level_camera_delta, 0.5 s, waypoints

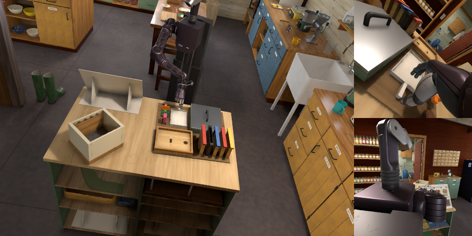R 241 1264 1604, 0 100 -5, -1 -5 -100, 55, tips 12 5 105, 20 73 106, 5 73 105, -8 34 55, -18 33 50. Base. Camera 1327, 11 65 75, 99 -17 0

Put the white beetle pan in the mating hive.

R499539499500501501501t500500500i500500500m500500500r500500499l500500500 B500500500
